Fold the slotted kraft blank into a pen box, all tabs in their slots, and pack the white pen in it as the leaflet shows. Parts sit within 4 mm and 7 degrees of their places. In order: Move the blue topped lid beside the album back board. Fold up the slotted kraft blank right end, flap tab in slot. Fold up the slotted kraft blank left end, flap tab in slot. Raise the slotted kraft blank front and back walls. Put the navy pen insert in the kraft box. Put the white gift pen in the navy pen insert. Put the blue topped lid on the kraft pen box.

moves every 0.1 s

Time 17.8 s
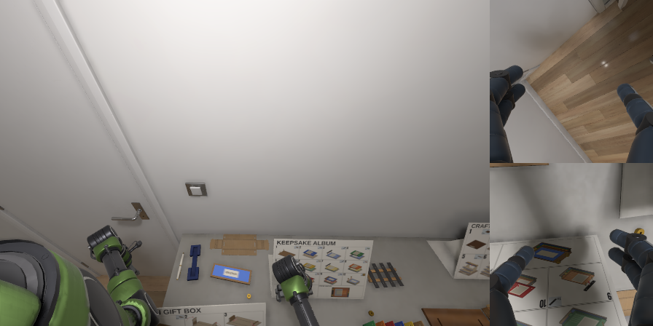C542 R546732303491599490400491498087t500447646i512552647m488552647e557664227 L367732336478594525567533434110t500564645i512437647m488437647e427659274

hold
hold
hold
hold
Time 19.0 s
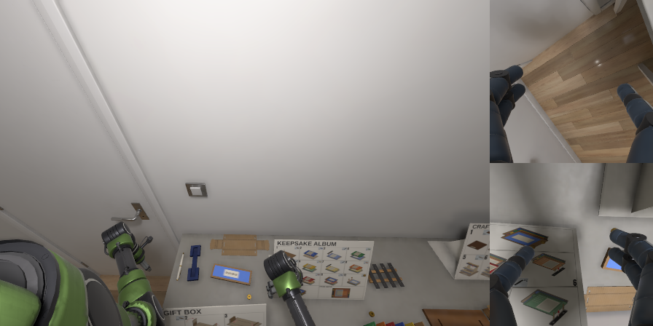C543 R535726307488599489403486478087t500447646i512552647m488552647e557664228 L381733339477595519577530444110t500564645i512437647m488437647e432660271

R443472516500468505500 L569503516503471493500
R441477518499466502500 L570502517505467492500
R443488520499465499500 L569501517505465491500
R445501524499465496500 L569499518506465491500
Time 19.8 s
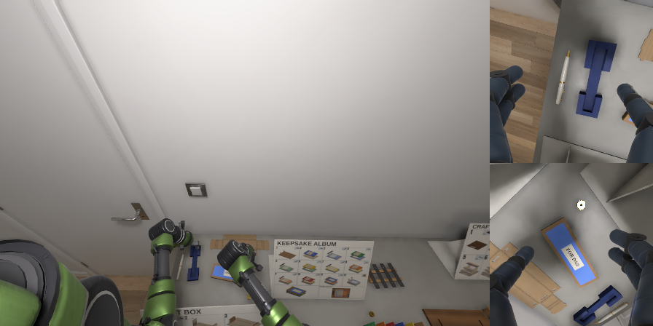C543 R498730325506599485448490415087t500447646i512552647m488552647e540660250 L427734352481597512597517518110t500564645i512437647m488437647e445663261

R459543523507474504500 L553497513504480495500
R462540517508477506500 L544496511504485496500
R467534511508480507500 L528497506
R473528506507483508500 L514498502502496499500
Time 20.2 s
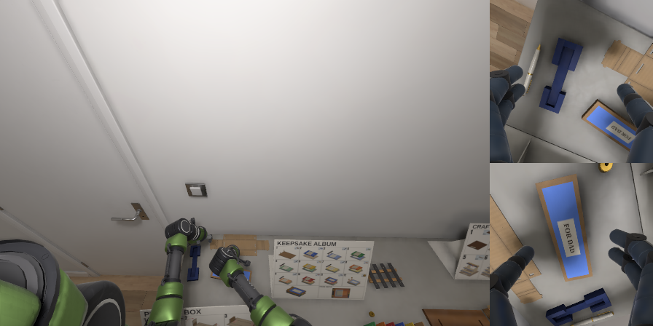C543 R484743331503600494474495404087t500447646i512552647m488552647e532657256 L441733356482598512593513534110t500564645i512437647m488437647e447664258

R483518503
hold
R498502500501499502500
hold
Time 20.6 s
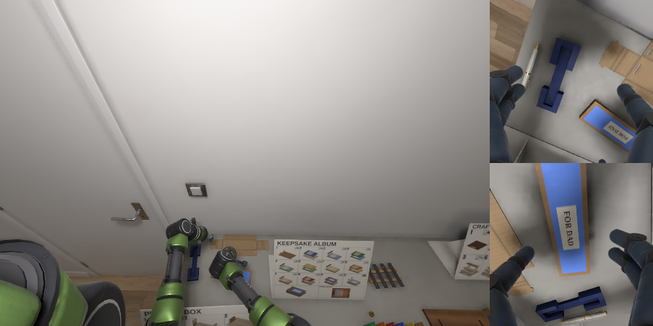C543 R481747332500600496481496402087t500447646i512552647m488552647e531656257 L442733356482598512593512535110t500564645i512437647m488437647e447664258

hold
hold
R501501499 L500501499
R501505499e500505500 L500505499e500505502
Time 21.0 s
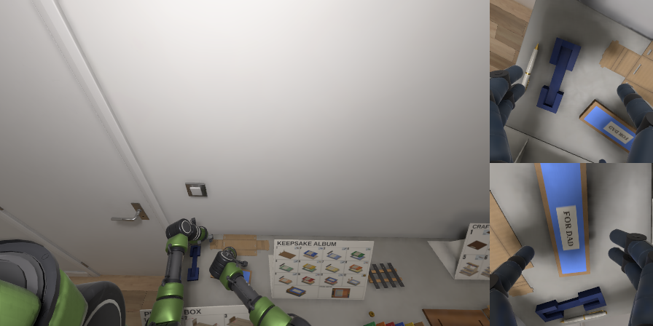C543 R481747332499600496481496402087t500447646i512552647m488552647e531656257 L441733356483598512593512535110t500564645i512437647m488437647e447664258

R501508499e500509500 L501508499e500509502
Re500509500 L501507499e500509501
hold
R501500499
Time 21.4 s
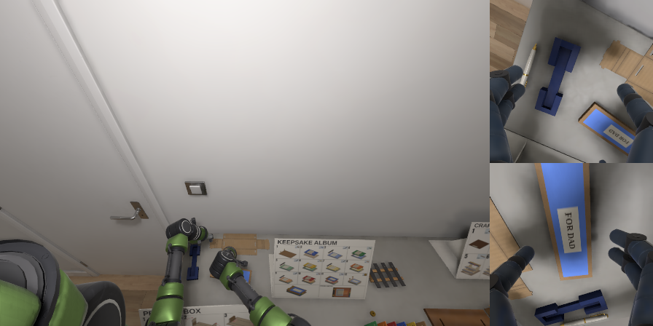C543 R481746332499600496481496402087t500447646i512552647m488552647e531656257 L442733356483598512593512535110t500564645i512437647m488437647e447664258

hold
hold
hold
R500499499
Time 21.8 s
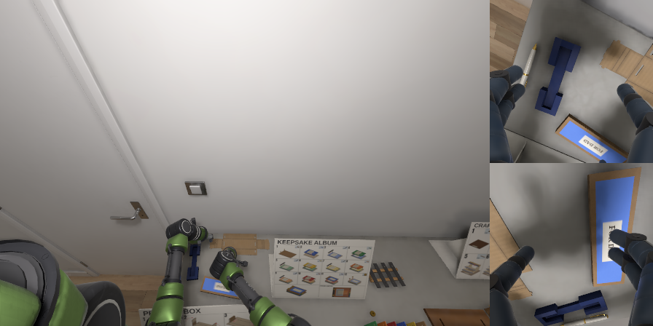C543 R481747332499600496481496402087t500447646i512552647m488552647e531656257 L442733356483598512593512535110t500564645i512437647m488437647e447664258

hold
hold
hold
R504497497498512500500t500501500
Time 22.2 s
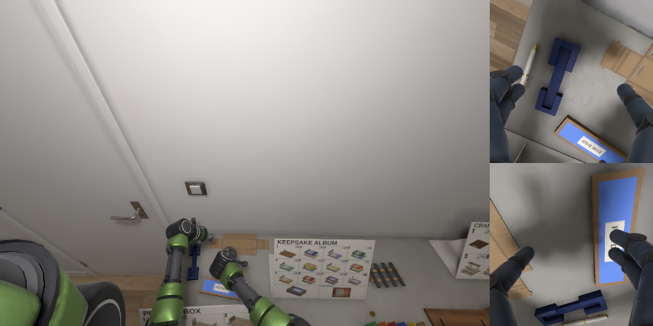C543 R481747332499600496480496402087t500447646i512552647m488552647e531656257 L442733356483598512593512535110t500564645i512437647m488437647e447664258

R506495494495524501500t500505500i500497500m500497500
R508494492494533502500t500501500i500499500m500499500
R508494490493535502500t500504500i500497500m500497500
R507495488494536502500t500501500
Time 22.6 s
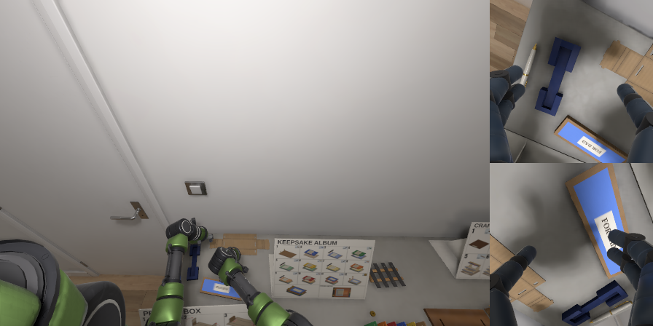C543 R483745329494599490446489417082t500450646i512550647m488550647e530655259 L442733356483598512593512535110t500564645i512437647m488437647e447664258

R506496488495536502500t500504500
R505498488495536502500t500501500
R504498488495536502500t500499500
R504499488496536502500t500499500
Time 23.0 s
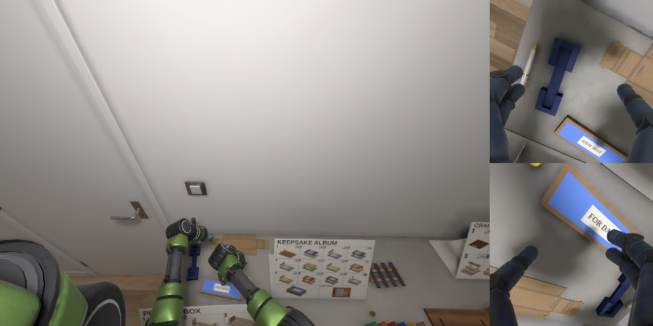C543 R484744325487598489416483449080t500451646i512548647m488549647e529655261 L442733356483598512593512535110t500564645i512437647m488437647e447664258

R504500488496537502500t500499500
R503501489496537502500
R503501490496536502500
R503500492497536502500
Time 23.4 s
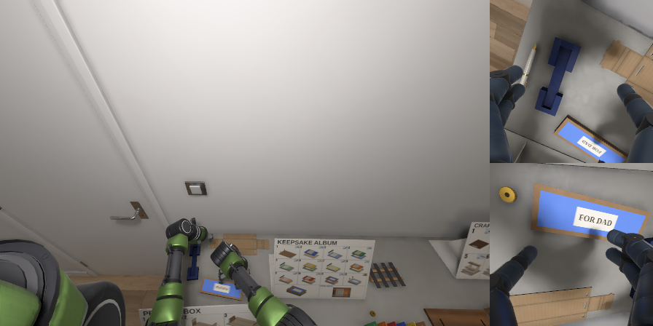C543 R485745322480598492403479491080t500451646i512548647m488548647e530654262 L442733356483598512593512535110t500564645i512437647m488437647e447664258

R503500493497536501500
R503500494496536501500
R503501494495536501500
R503501495495536501500
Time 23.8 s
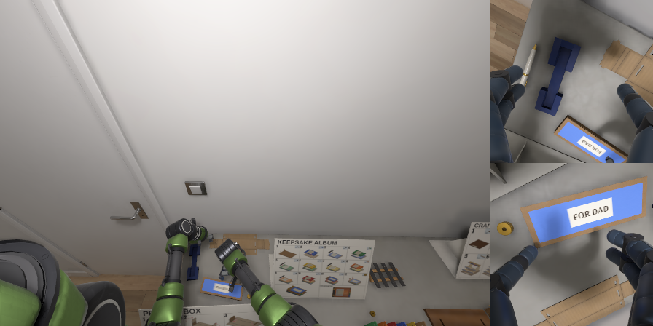C543 R486745320476597498408479534080t500451646i512548647m488548647e531654263 L441733356483598512593512535110t500564645i512437647m488437647e447664258

R503501496495536500500
R503500497495536500500
R502500497495536500500
R502501497494536500500
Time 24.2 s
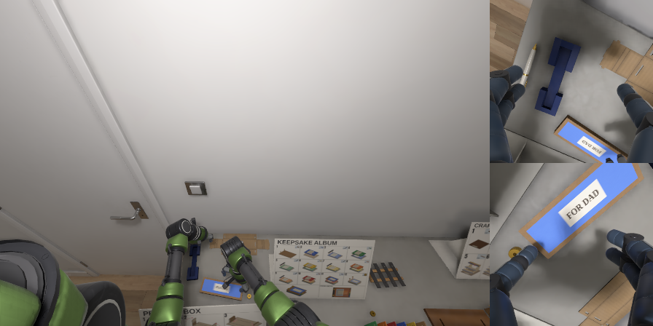C543 R486745319477597503432482571080t500451646i512548647m488548647e532654264 L441733356483598512593512535110t500564645i512437647m488437647e447664258

R501502497494536500500
R501502498494536500500
R500503497494536500500
R499504496493536500500
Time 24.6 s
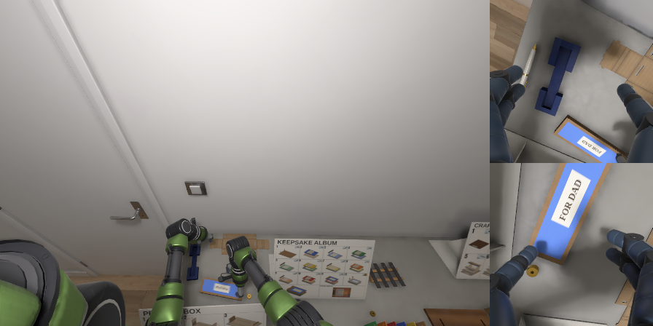C543 R486746319479598505469488594080t500451646i512548647m488548647e534654265 L441733356483598512593512535110t500564645i512437647m488437647e447664258

R498506496493536500500
R497508495494536500500
R496509495495534500500
R498506495497524500500
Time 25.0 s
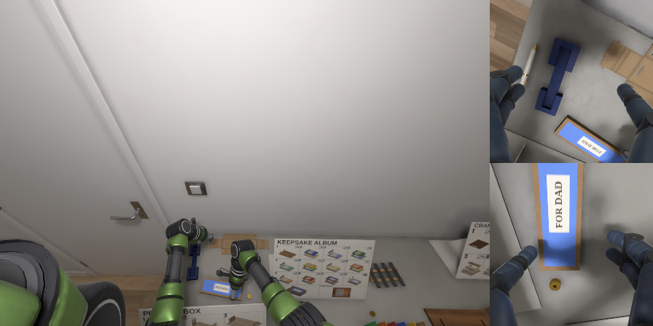C543 R485749318482598506510495599080t500451646i512548647m488548647e535655265 L441733356483598512593512535110t500564645i512437647m488437647e447664258

hold
R500500498500504501500
hold
hold
hold
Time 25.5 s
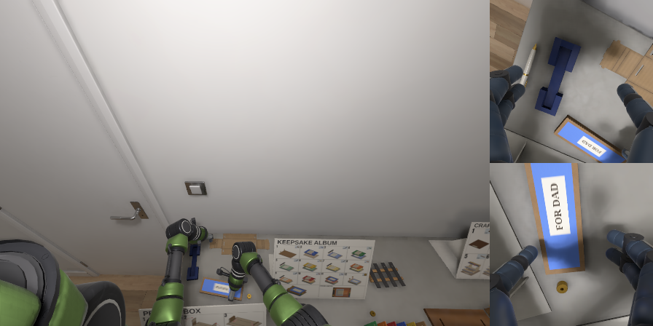C543 R485750317482598507517496599080t500451646i512548647m488548647e536655264 L441733356483598512593512535110t500564645i512437647m488437647e447664258

R495504494500499499500t500504500i500495500m500495500
R490509490
R490515490499499499500t500501500i500500499m500500499
R494518493t500505500i500497500m500497500
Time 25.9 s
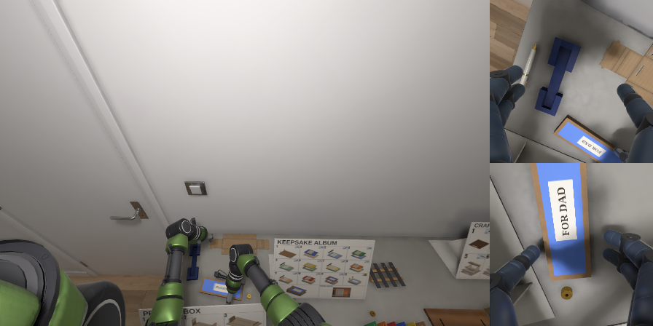C543 R482753315483598506516496599073t500454646i512545647m488545647e534654265 L441733356482598512593512535110t500564645i512437647m488437647e447664258

R498517496t500501500i500499500m500499500
R500514499t500504500i500496500m500496500
R501509499t500499500i500499500m500499500
hold
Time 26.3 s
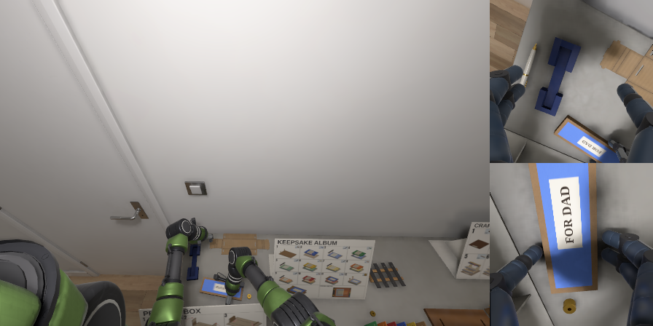C543 R482758314483598506515497599069t500457646i512543646m488543646e531651270 L442733356482598512593512535110t500564645i512437647m488437647e447664258

hold
hold
Rt500504500i500496500m500496500
R501499499t500512500i500488500m500488500
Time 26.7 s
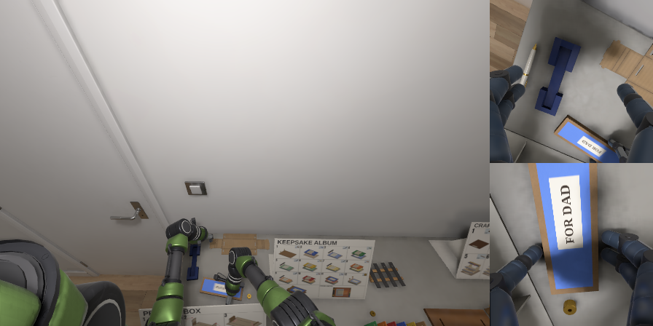C543 R482758314483598505516497599066t500457645i512541647m488541647e531651270 L441733356483598512593512535110t500564645i512437647m488437647e447664258

Ri500488500m500488500
Rt500501500i500499500m500499500
Rt500503499i500499499m500499499
Rt500507498i500496499m500496499
Rt500507499
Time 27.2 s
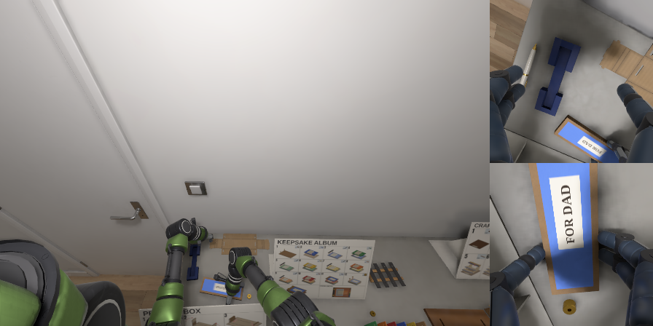C543 R482758314483598506516497599059t500462645i512538646m488538646e531651270 L441733356483598512593512535110t500564645i512437647m488437647e447664258

Rt500508499i500493499m500493499
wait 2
R500494499 L519504502498494500500
R501489499 L539509504496489501500
R503483498500501500500 L557513507497485504500
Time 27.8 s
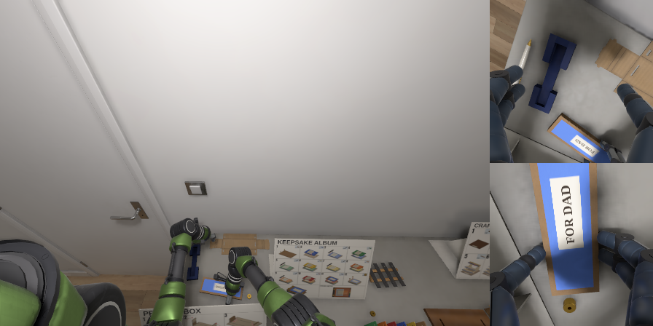C543 R482757315483598506516497599058t500462645i512537646m488537646e532652268 L447734357482598509591513540110t500564645i512437647m488437647e447664259

R508480496499503501500 L565515509499485507500
R519475494498508503500 L570517510503487508500
R531472491496513505500 L572517510507490508500
R546470488495518507500 L572517509510494506500
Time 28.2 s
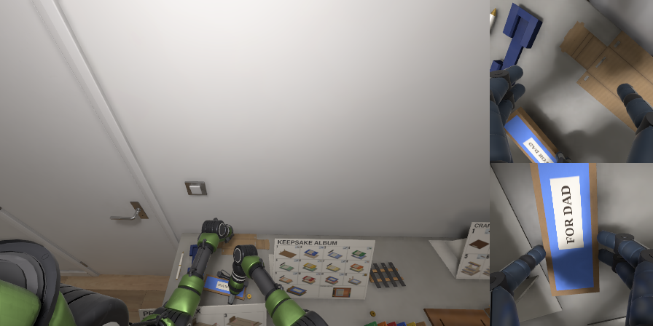C543 R487749313481598505524500597058t500462645i512537646m488537646e540658258 L469740360471596506581521554110t500564645i512437647m488437647e451663265

R557469485495522508500 L571516508511496504500
R565470482497523507500 L566515506510498501500
R568473479499523505500 L560513506509498499500
R567478475500522503500 L550510505507498497500
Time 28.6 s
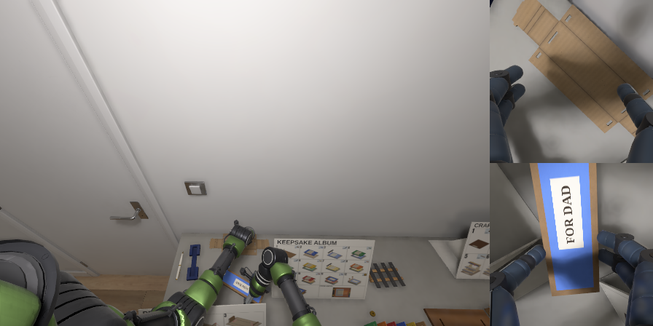C543 R507738308474596507548507588058t500462645i512537646m488537646e553663239 L492746364467593516578517560110t500564645i512437647m488437647e458661273

R565483469501521500500 L541507505506497497500
R559489460502521496500 L526504503
R553495451502522494500
R543502443501526492500
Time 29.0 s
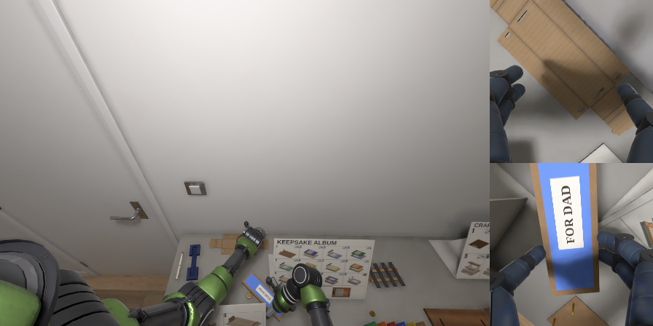C543 R528734296478596515568504573058t500462645i512537646m488537646e556663216 L503748365469593520577513563110t500564645i512437647m488437647e463659277

R533509439499529492500
R521516442498532493500
R512521449498534494500
R504526461498535496500
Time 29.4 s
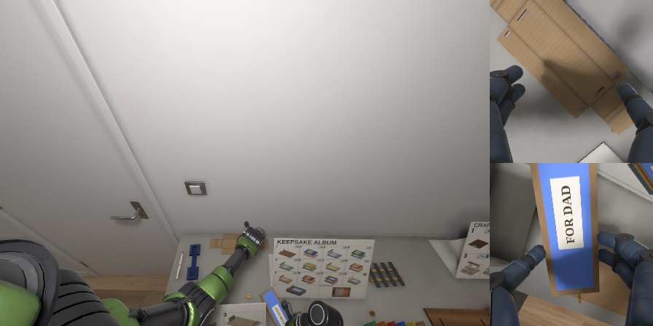C543 R538739277492598518590499543058t500462645i512537646m488537646e553656193 L503748366469593520577512563110t500564645i512437647m488437647e464659278

R500529472499535497500
R497530483499530499500 L500500500
R496530490500523499500
R497527495500514500500
